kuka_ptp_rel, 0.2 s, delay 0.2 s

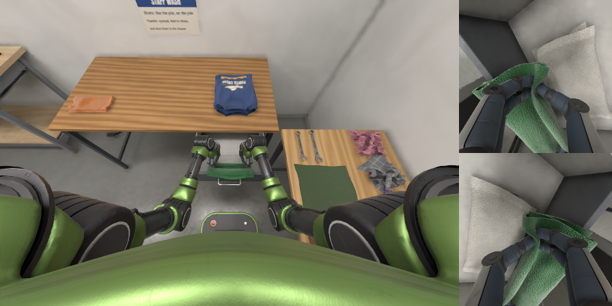R joints -12 5 85 17 -70 161, 472 -97 780, -32 0 -95, -81 -52 27, 2, tips 0 -9 143, 12 9 145, -12 10 145. L joints -13 5 85 16 -70 162, 472 91 781, -31 0 -95, 81 -52 -27, 1, tips 0 8 142, 12 -9 144, -12 -10 145. Torso joints 678. Base. Head 0 63. Camera 97 0 1663, 45 0 -89, 0 -100 0

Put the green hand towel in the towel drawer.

R: PTP_REL {A1 0.13, A2 0.59, A3 -2.47, A4 0.34, A5 1.86, A6 -0.43}
R: GRIP(0.0)
L: PTP_REL {A1 0.19, A2 0.66, A3 -2.55, A4 0.36, A5 1.83, A6 -0.53}
L: GRIP(0.0)
